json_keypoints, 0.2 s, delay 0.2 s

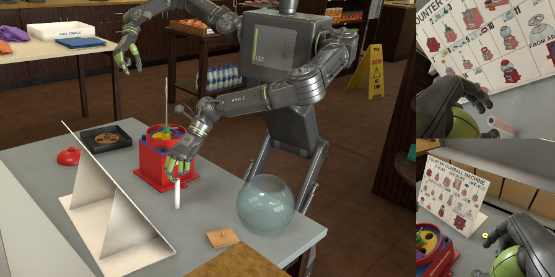R 379 -418 338, 1 49 -87, 100 -2 0, 22, tips 15 21 124, 15 73 125, 6 43 74, -10 41 66, -22 39 59. L 558 -41 120, 4 -5 -100, -100 0 -4, 31, tips 15 -24 124, 23 -69 125, 6 -70 125, -10 -40 66, -21 -39 59. Base. Camera 1319 616 722, -73 -53 -43, -60 80 5
{"right": {"points": [378.6, -476.4, 443.0, 358.4, -417.4, 338.3, 400.6, -418.2, 338.2], "thumb": [14.8, 20.9, 124.3], "index": [14.8, 73.1, 125.3], "middle": [6.2, 43.3, 73.9], "ring": [-9.8, 40.5, 66.3], "little": [-21.5, 39.3, 59.4]}, "left": {"points": [553.0, -34.8, 239.8, 532.9, -40.8, 119.0, 583.5, -40.7, 121.1], "thumb": [14.7, -23.8, 123.8], "index": [23.3, -69.3, 125.2], "middle": [6.4, -69.7, 124.8], "ring": [-9.6, -40.3, 66.1], "little": [-21.1, -38.8, 59.2]}, "base": [0.0, 0.0, 0.000]}

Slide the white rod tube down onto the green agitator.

{"right": {"points": [378.5, -476.1, 443.1, 358.3, -417.1, 338.5, 400.4, -417.8, 338.4], "thumb": [14.9, 20.5, 124.7], "index": [14.6, 72.7, 125.3], "middle": [6.1, 43.5, 74.3], "ring": [-9.8, 40.6, 66.4], "little": [-21.3, 39.3, 58.7]}, "left": {"points": [553.9, -34.7, 224.5, 533.9, -40.7, 103.6, 584.6, -40.6, 105.9], "thumb": [14.3, -23.9, 123.8], "index": [23.3, -69.8, 125.2], "ring": [-9.6, -40.3, 66.2], "little": [-20.9, -38.8, 59.2]}, "base": [-0.1, 0.1, 0.000]}
